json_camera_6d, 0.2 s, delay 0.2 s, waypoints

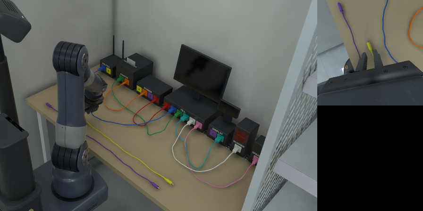R -327 31 1727, -35 51 79, 74 -37 57, 21. Base. Camera 1969, 8 -79 -61
{"arm": {"position": [-0.327, 0.031, 1.727], "rotation": [-0.574, -0.782, 0.245, 0.739, -0.366, 0.565], "gripper": 0.021}, "base": [0.000, 0.000, 0.000]}

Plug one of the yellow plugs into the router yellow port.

{"arm": {"position": [-0.328, 0.033, 1.730], "rotation": [-0.586, -0.776, 0.236, 0.727, -0.374, 0.575], "gripper": 0.021}, "base": [0.000, 0.000, 0.000]}
